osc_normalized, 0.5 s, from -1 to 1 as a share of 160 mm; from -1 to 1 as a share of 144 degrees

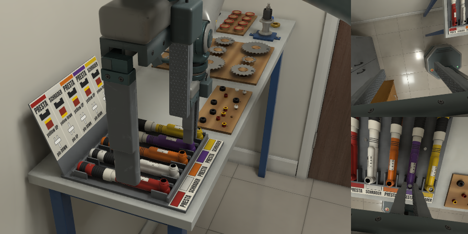R 495 15 913, 0 0 -100, 1 -100 0, 15. L 360 500 1252, 0 0 -100, 0 -100 0, 128. Base. Camera 180 886 1542, 32 -79 -53, -92 -38 1

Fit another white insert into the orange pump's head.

[-0.017, -0.096, 0.107, 0.000, 0.000, 0.000, 0.76, 0.000, 0.000, 0.000, 0.000, 0.000, 0.000, -1.00, 0.000, 0.000, 0.000]
